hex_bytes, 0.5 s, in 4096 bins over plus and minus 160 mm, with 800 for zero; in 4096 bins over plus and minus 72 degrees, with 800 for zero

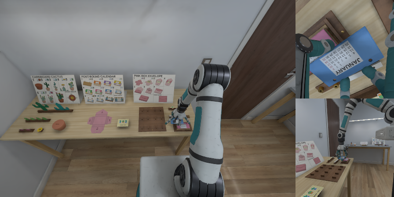R 258 871 507, 0 100 0, -2 0 100, 60, tips 0 -39 146, 100 -32 140, 23 31 146, -22 31 146, -100 -33 140. Base. Camera 936, 0 75 66, 100 0 0

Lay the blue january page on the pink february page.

5646D48B9800800800B5D80080080080080080080080080080080080081380380F800800800
